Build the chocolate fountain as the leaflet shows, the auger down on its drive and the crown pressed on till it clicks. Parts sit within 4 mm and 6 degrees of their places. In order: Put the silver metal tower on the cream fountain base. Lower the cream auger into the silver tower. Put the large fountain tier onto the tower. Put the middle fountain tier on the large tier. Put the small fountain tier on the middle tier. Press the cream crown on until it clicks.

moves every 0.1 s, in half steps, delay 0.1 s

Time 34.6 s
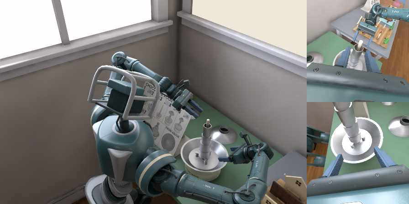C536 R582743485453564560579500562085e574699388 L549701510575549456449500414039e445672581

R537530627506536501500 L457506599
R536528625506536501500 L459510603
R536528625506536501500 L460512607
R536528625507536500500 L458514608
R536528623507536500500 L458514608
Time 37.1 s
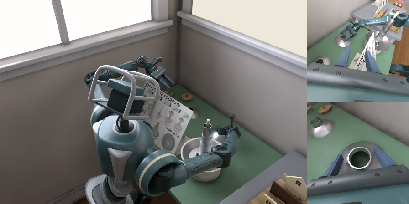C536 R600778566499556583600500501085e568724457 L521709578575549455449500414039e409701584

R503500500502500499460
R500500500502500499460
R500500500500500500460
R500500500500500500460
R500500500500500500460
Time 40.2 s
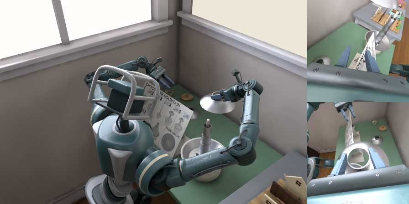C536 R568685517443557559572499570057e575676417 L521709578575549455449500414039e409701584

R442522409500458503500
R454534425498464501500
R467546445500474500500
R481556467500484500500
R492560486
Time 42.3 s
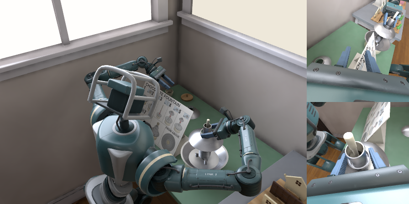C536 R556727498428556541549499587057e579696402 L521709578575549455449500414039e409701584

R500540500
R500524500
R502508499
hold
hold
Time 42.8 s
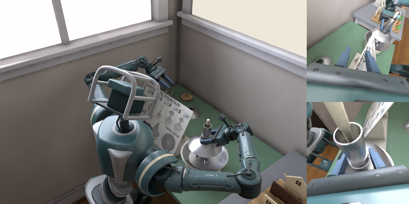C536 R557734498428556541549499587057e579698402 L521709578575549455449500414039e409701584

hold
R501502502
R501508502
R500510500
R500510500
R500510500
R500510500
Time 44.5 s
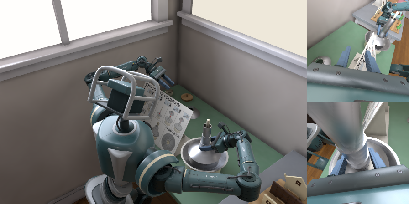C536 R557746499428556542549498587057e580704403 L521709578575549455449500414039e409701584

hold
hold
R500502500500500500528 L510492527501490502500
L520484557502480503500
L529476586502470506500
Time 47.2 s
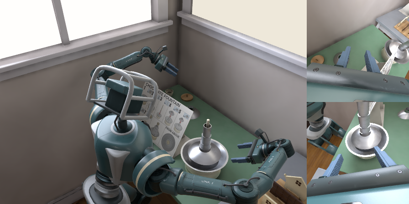C536 R586729466430556544552498585085e568699389 L530701602581555479475500403039e419694589

B483522465
B481526459
B479529455
B477532451
B475534447
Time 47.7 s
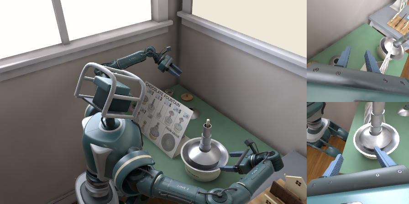C536 R570729453437556554564498576085e539699379 L535701596577555467461500408039e423694601

B473536443
B472538440
B472539439
B472540439
B472540439
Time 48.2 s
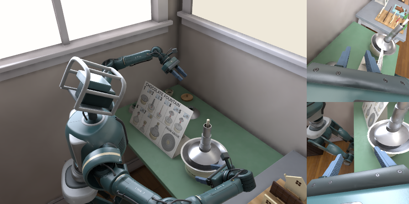C536 R543729439451556567580498560085e496699373 L540701586568555451441500419039e433694615

B472539439
B472538439
R500500500 B473537441
B474536445
B475533448
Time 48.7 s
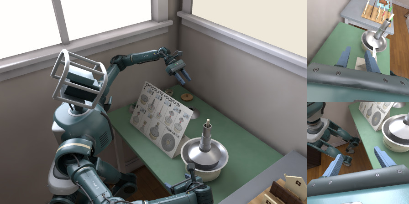C536 R513729430467556576591498541085e452699377 L543701574555555437424500434039e445694627

B477530452
B480528456
B482524462
B485520468
B487516474
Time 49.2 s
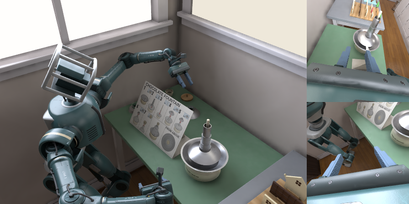C536 R490729429480556580597498525085e423699386 L544701566544555429415500448039e455694634

B490513480
B493509486
B497504493
hold
hold
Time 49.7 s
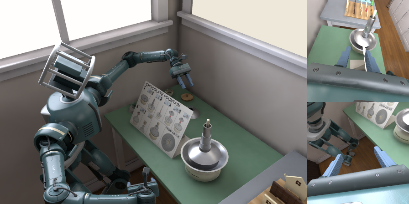C536 R482729429485556581598498519085e415699389 L544701563540555426412500453039e458694635

hold
hold
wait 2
L502502502
L506506506
L511514513
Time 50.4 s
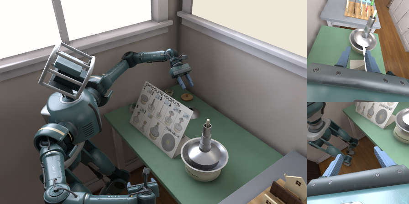C536 R482729429485556581598498520085e415699389 L544702563540555426412500453039e458695635

L518526521500500502500
L526538532e510518497
L531550542e508524499
L532560552500500502500e508528499
L532570560e508528499
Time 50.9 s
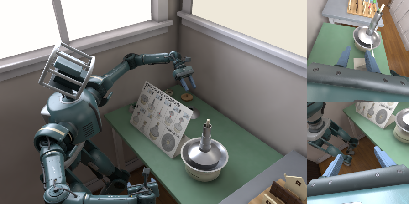C536 R482729429485556581598498520085e415699389 L550711571539555426412499453039e460700635

L531580568502500502500e506532498
L527586576502498502500e506536500
L518594582502498502500e502534502
Re500500500 L512596585502496502500e498536502
L504596586504496502500e498536500
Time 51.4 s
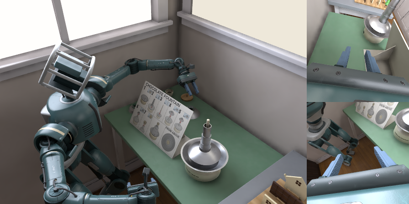C536 R482729429485556581598498519085e415699389 L557735592538557427412498452039e461709635

L496594586504496500500e494534502
L488588583504496500500e490528503
L484578577504496500500e490528501
L481568569504496500500e492526501
L482556557504496500500e492520501
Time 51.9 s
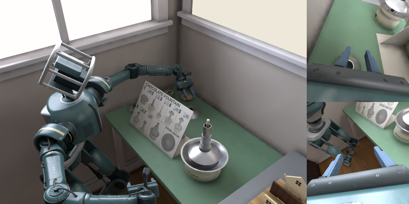C536 R482729429485556581598498520085e415698389 L554758614540560430414499449039e459717635

L483542545504496500500
L488528529504498500500
L493516518
hold
hold
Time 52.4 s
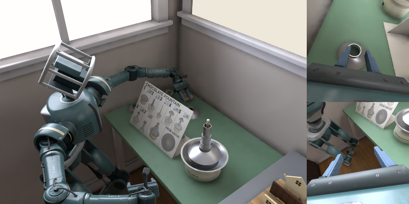C536 R482729429485556581598498520085e415699389 L550767623542561433415500447039e458719636

L500500500500500500539
hold
hold
hold
hold
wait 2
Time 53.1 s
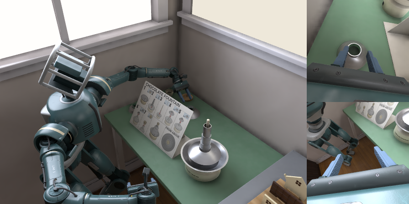C536 R482729429485556581598498520085e415699389 L550767623542561433415500447058e458719635

hold
hold
hold
hold
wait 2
L502504498500490500500
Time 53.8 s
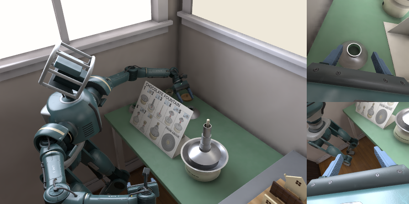C536 R482729429485556581598498520085e415699389 L550767623542561433415500447078e458719635

L506510494500476500500
L511522489500472500500
L515534483500476500500
L518540479500486500500
L517538481
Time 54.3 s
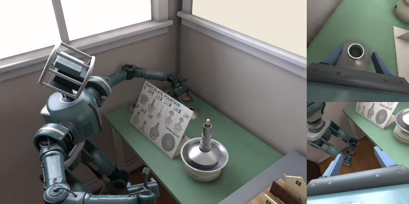C536 R482729429485556581598498520085e415699389 L554774620554562442427500432078e453719638

L517536483
L517532485
L511522489
hold
L500502500
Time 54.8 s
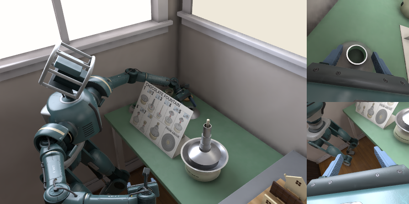C536 R482729429485556581598498520085e415699389 L557780616554561442427500432078e457724635

hold
L500500500500500502460
L500498500500500500460
L500500498500500500460
L500500500500500500460
L500500500500500500460
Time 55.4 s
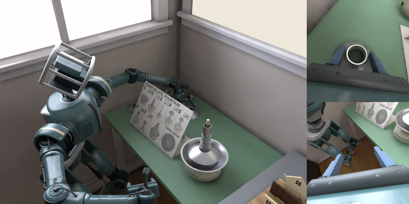C536 R482729429485556581598498520085e415699389 L557780616554562443427500432054e457724635

L500500500500500500490
L500498500500500500490
L500480500500500500490
L500452500
L498424496
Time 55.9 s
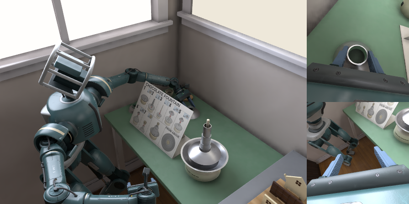C536 R482729429485556581598498520085e415699389 L557778616554562443427500432052e456721636

L501410490500498500500
L501402484
L502402478500496500500
L500402468500494500500
L501402458498492500500
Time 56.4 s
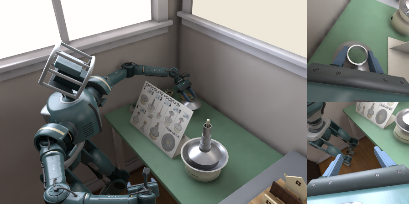C536 R482729429485556581598498520085e415699389 L557753612555562444429500430052e452713640

L504404450498490500500
L504406440500488500500
L503408432500486500500
L504412424500486500500
L504414420498484500500
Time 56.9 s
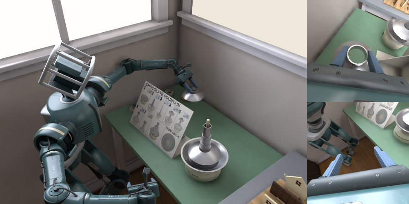C536 R482729429485556581598498520085e415699389 L558727597561562451437500422052e454709639

L504414420498484500500
Re500502500 L504412420500484500500e544474471
L504414420500484500500
L504416416500482498500
L504424414500482500500
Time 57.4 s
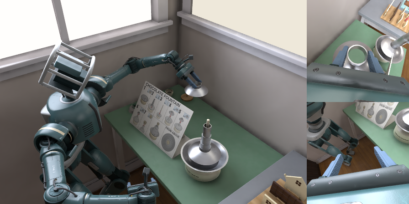C536 R482729429485556581598498520085e415699389 L559704575568562461450500414052e466702630

L505432408498480500500
L505442402498480500500
L506456396500478500500
L506468390500478500500
L506482388500476500500
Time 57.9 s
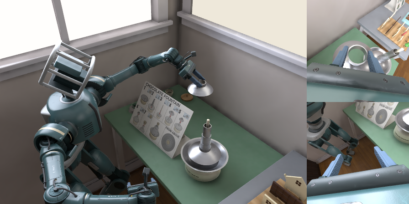C536 R482729429485556581598498520085e415699389 L561688548574562474467500405052e481692610

L504494386500476500500e535460400
L504502386500478498500e530466394
L504508388500478498500
L504514394498478500500
L503516398498478500500
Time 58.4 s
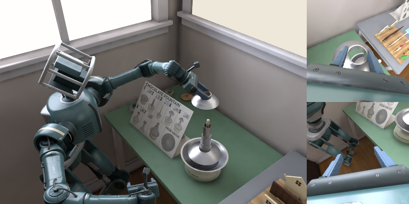C536 R482729429485556581598498520085e415699389 L562688517578562491489500401052e489684580

L503522408500482500500
L502532420500484498500
L502544448500490498500
L500556476500496500500
L500558496
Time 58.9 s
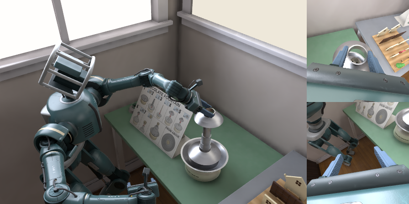C536 R482729429485556581598498520085e415699389 L563696497579561503503500400052e489686561

L500554500
L500536500
L500516500
hold
hold
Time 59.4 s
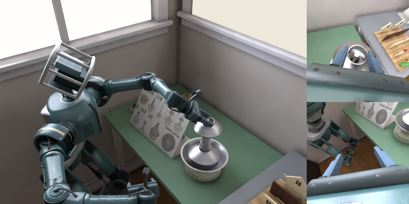C536 R482729429485556581598498520085e415699389 L563706497579561503503500400052e490690562

L498508502
L496518504500500502500
L498532506
L500542502
L500548500
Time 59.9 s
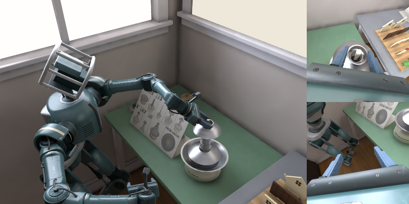C536 R482729429485556581598498520085e415699389 L563713498579562503503500400052e491694564

L500548500
L500544500
L500538500
L498522500
hold
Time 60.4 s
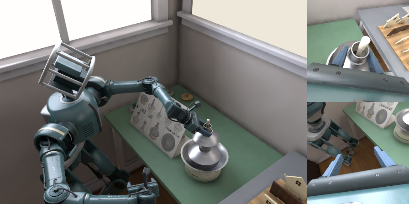C536 R482729429485556581598498520085e415699389 L563723498579562503503500400052e492699565

hold
L500500500
hold
L500504500
L500508500500500498500
L502510500
L502510500
